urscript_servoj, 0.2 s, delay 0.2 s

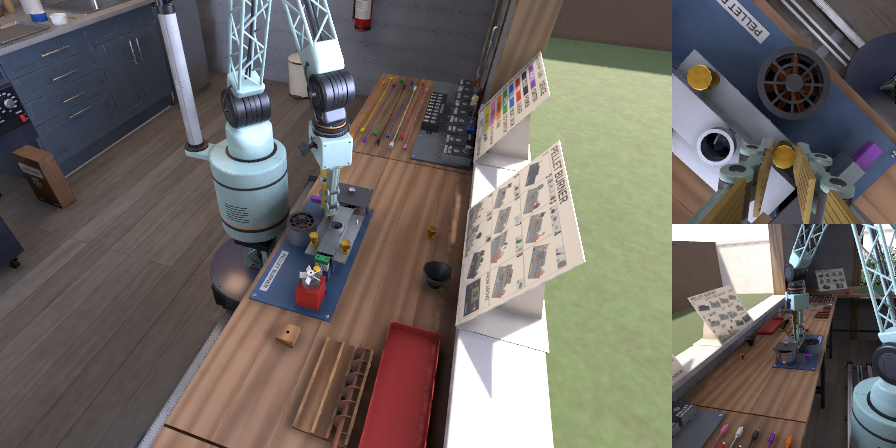R joints 129 17 127 1 36 105, -309 -426 110, 0 -1 -100, 81 59 0, 24. Torso joints 22. Base. Camera -1151 -692 823, 72 21 -66, 30 -95 3
servoj([2.2462, 0.2893, 2.2179, 0.0102, 0.6328, 1.8285])
rq_move(220)
set_torso([0.022])
set_base([0.000, 0.000, 0.0000])

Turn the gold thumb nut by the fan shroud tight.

servoj([2.2444, 0.2911, 2.2179, 0.0049, 0.6320, 1.8420])
rq_move(198)
set_base([0.000, 0.000, -0.0001])
